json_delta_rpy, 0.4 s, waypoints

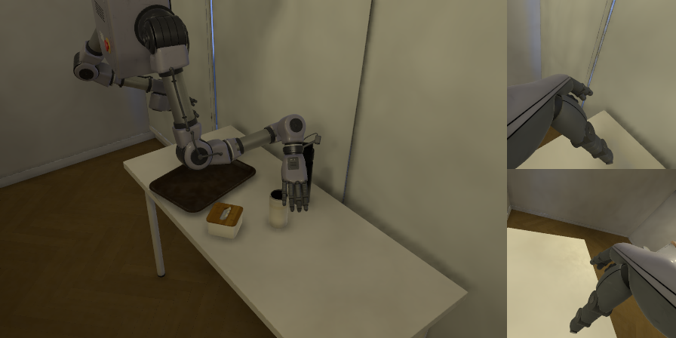R 357 -471 1015, 9 -5 -99, -47 -88 0, 96, tips 15 -12 123, 26 105 124, 5 106 125, -16 106 122, -40 102 103. L 324 400 935, 77 -16 -62, -24 -97 -6, 96, tips 15 12 123, 26 -105 124, 5 -106 125, -16 -106 122, -40 -102 103. Base. Camera -315 -1460 1923, 37 74 -56, 89 -45 0

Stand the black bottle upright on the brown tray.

{"right": {"position": {"x": -0.8, "y": -1.8, "z": 0.4}, "rotation": {"roll": -0.1, "pitch": 0.0, "yaw": 0.0}, "thumb": {"thumb_x": 0.0, "thumb_y": 0.1, "thumb_z": 0.0}}, "left": {"position": {"x": -0.9, "y": -2.0, "z": -0.6}, "rotation": {"roll": -0.1, "pitch": 0.0, "yaw": 0.0}, "thumb": {"thumb_x": 0.0, "thumb_y": -0.1, "thumb_z": 0.0}, "index": {"index_x": 0.0, "index_y": 0.1, "index_z": 0.0}, "middle": {"middle_x": 0.0, "middle_y": 0.1, "middle_z": 0.0}}, "base": {"forward": -58.9, "left": -96.0, "turn_left": -12.7}}
